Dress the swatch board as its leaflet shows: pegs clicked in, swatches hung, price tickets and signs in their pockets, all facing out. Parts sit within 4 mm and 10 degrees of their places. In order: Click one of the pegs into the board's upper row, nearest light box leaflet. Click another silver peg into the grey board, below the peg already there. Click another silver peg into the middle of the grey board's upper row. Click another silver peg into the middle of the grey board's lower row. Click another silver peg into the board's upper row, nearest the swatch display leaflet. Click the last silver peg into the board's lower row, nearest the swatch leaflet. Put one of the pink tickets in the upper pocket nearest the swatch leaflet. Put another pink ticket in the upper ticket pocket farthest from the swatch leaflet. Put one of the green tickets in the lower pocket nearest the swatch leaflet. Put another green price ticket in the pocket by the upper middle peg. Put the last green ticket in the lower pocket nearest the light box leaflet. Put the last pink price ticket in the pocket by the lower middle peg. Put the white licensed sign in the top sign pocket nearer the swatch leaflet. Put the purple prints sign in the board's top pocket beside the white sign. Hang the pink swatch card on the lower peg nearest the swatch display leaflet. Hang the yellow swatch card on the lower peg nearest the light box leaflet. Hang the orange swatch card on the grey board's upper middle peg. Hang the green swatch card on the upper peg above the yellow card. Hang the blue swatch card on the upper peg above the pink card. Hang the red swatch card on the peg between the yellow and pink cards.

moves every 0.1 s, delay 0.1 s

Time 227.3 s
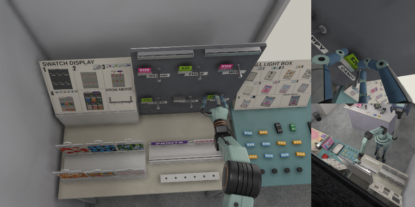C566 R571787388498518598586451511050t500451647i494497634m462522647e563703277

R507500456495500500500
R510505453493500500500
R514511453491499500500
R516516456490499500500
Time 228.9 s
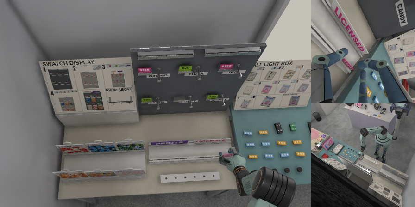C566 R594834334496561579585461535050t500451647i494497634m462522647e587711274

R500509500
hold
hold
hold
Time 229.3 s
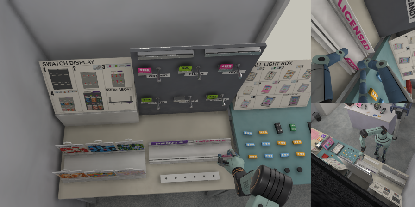C566 R594838334496561579585461535050t500451647i494497634m462522647e587714275

hold
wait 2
R503505499
R505509499499500499500
R503510499
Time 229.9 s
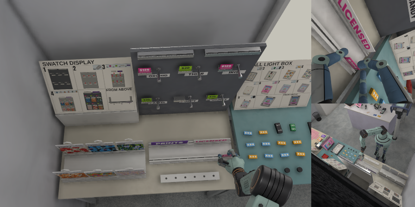C566 R595840334496562578585461535050t500451647i494497634m462522647e588715275

R501510499
R500506500
hold
R500500500
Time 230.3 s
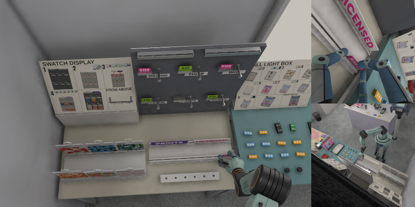C566 R595843333497562578585460535050t500451647i494497634m462522647e589718276

hold
Rt500511500m508495500
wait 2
Rm504498500
Rt500502500
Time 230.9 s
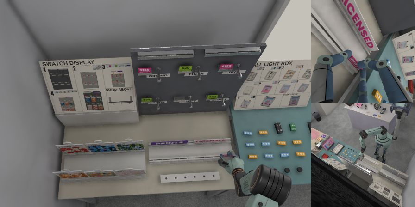C566 R595843333497562578585460535038t500461647i494497634m469518647e589718276

Rt500503499m503499499
Rt500504499m504498499
Rt500504499m504497499
Rm504495499
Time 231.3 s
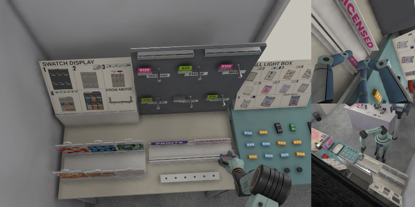C566 R595843333497562578585460535036t500463646i494497634m471518647e589718276

Rm503494499
Rm503493499
hold
hold
R500493500
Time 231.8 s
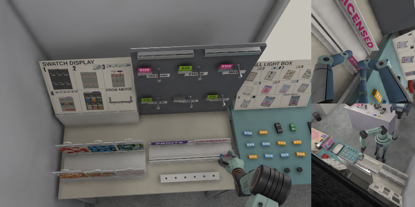C566 R595843333497562578585460535037t500462647i494497634m470517647e589718276

R500484500
R498472501
R495463503
R487457506500500501500
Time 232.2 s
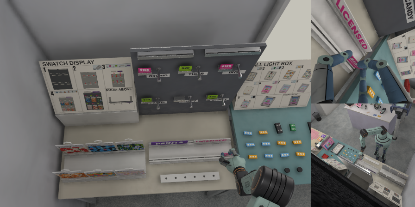C566 R594831334497562578585460535037t500462647i494497634m470517647e586707272

R480455510
R473456514500500501500
R467460517500500502500
R463465519
